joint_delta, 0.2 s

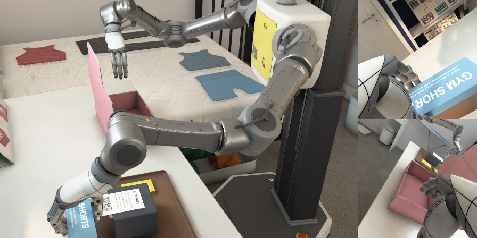R joints 50 39 -20 98 93 -94 -39, 635 -149 919, 0 9 -100, -7 99 9, 104, tips 7 -23 126, 25 126 126, 7 126 128, -11 126 123. L joints 48 62 -21 58 65 -66 6, 749 645 908, 3 -8 -100, -99 -16 -1, 55, tips 13 -15 134, 25 -86 135, 7 -86 135, -11 -86 131. Torso joints 630. Base. Camera 632 1354 1578, -13 -85 -51, -99 14 1

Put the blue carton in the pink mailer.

R500500500501500500500499t500500500i500500500m500500500 L491505504517499497510485t500482498i499510498m499505500r500503500 B500500500
